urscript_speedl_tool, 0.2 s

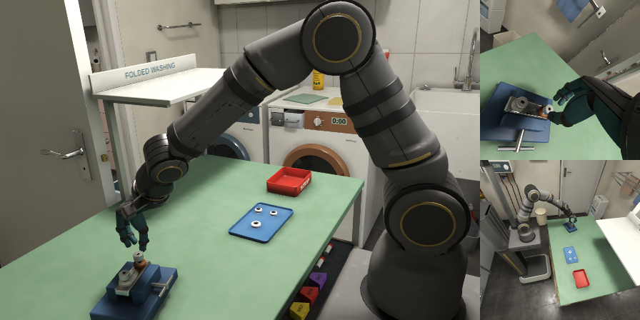R -221 402 622, 0 100 -2, -78 1 63, 22, tips 12 22 104, 20 57 105, 6 57 105. Base. Camera 512, -2 36 93, 100 6 0

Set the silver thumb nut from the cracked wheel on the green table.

speedl(in_tool([-0.003, 0.002, -0.005, -0.01, 0.01, 1.20]), a=5)
rq_move(174)
set_thumb([-0.004, -0.006, 0.000])
set_index([0.000, 0.009, 0.000])
set_middle([0.000, 0.009, 0.000])
set_base([0.000, 0.000, 0.00])
